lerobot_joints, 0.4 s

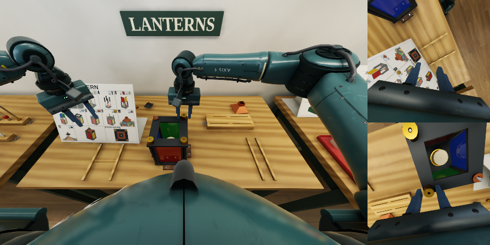R joints 95 13 -98 85 -85 83 -107, 470 -1 202, 1 0 -100, 3 100 0, 34. L joints 96 72 -89 113 -85 96 -93, 400 339 254, -1 0 -100, -72 70 0, 40. Torso joints 501. Base. Head 0 49. Camera 108 0 567, 66 0 -75, 0 -100 0
{"right_j1.pos": 95.2, "right_j2.pos": 12.8, "right_j3.pos": -97.9, "right_j4.pos": 85.0, "right_j5.pos": -84.6, "right_j6.pos": 83.4, "right_j7.pos": -106.5, "right_grip.pos": 31, "left_j1.pos": 96.4, "left_j2.pos": 72.4, "left_j3.pos": -88.8, "left_j4.pos": 112.9, "left_j5.pos": -85.2, "left_j6.pos": 96.1, "left_j7.pos": -93.4, "left_grip.pos": 37, "t1.pos": 501.3, "forward.pos": 0.0, "left.pos": 0.0, "turn_left.pos": 0.0, "pan.pos": 0.1, "tilt.pos": 48.6}

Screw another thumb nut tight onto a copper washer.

{"right_j1.pos": 94.9, "right_j2.pos": 12.7, "right_j3.pos": -97.6, "right_j4.pos": 84.5, "right_j5.pos": -84.5, "right_j6.pos": 83.8, "right_j7.pos": -153.2, "right_grip.pos": 31, "left_j1.pos": 96.4, "left_j2.pos": 72.4, "left_j3.pos": -88.8, "left_j4.pos": 112.8, "left_j5.pos": -85.1, "left_j6.pos": 96.2, "left_j7.pos": -93.4, "left_grip.pos": 37, "t1.pos": 500.9, "forward.pos": 0.2, "left.pos": 0.2, "turn_left.pos": 0.0, "pan.pos": 0.1, "tilt.pos": 48.5}
